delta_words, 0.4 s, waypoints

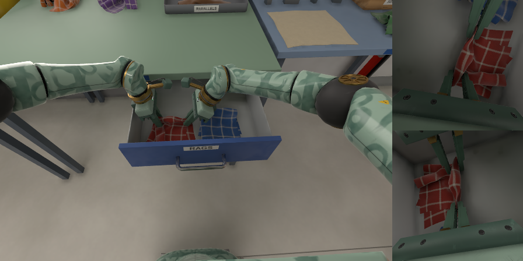R -31 532 397, -54 84 -10, -7 7 99, 5. L -133 532 401, 24 97 -2, 7 -4 -100, 22. Base. Head -3 56. Camera 1270, 0 83 56, 100 0 0

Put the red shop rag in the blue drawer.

R away 2 tipaway 2 cw 1 tipleft 1 close 5 L left 6 up 5 away 34 tipaway 14 tipleft 1 B500500500
